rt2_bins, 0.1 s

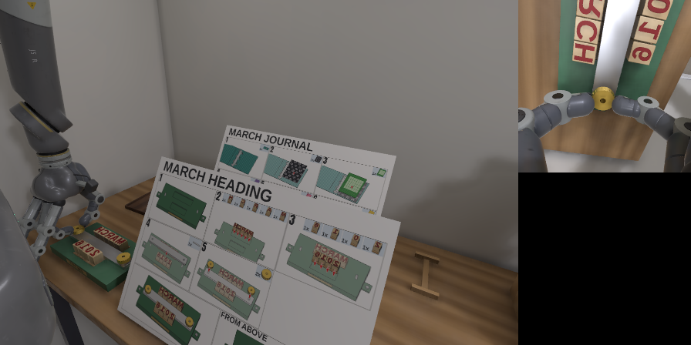R 272 419 843, 0 0 -100, -94 -34 0, 18, tips 0 -23 158, 30 120 162, 0 18 159, -30 118 162. Base. Camera 159 -292 1265, 67 62 -42, 69 -73 2

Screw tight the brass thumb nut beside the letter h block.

0 128 128 128 128 128 90 250 128 129 127 128 127 128 128 127 127 128 127 129 128 128 128
